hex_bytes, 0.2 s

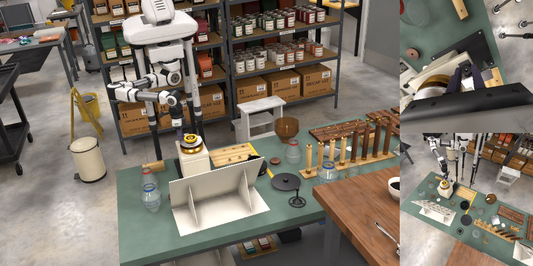R -213 910 1638, 0 100 1, 2 -1 100, 24. Base. Camera 1117, -6 48 88, 99 12 0

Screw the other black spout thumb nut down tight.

7FE7FB802802800CEBFFF800800800
